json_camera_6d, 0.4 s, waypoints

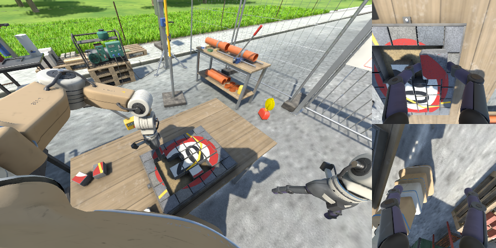R 380 259 410, 0 68 73, 88 35 -32, 126, tips 0 -74 146, 0 74 147. L -148 147 633, 0 68 73, -57 -60 56, 48, tips 0 33 146, 0 -32 147. Base. Camera 1483, 0 -68 -73
{"right": {"position": [0.380, 0.259, 0.410], "rotation": [0.474, -0.645, 0.599, 0.881, 0.346, -0.323], "gripper": 0.126, "thumb": [0.000, -0.074, 0.146], "index": [0.000, 0.074, 0.147]}, "left": {"position": [-0.148, 0.147, 0.633], "rotation": [-0.824, 0.416, -0.384, -0.566, -0.603, 0.562], "gripper": 0.048, "thumb": [0.000, 0.033, 0.146], "index": [0.000, -0.032, 0.147]}, "base": [0.000, 0.000, 0.000]}

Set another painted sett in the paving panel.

{"right": {"position": [0.380, 0.259, 0.410], "rotation": [0.474, -0.646, 0.599, 0.881, 0.346, -0.324], "gripper": 0.126, "thumb": [0.000, -0.074, 0.146], "index": [0.000, 0.074, 0.147]}, "left": {"position": [-0.142, 0.148, 0.635], "rotation": [-0.839, 0.403, -0.365, -0.543, -0.615, 0.571], "gripper": 0.033, "thumb": [0.000, 0.020, 0.143], "index": [0.000, -0.013, 0.142]}, "base": [0.000, 0.000, -0.001]}
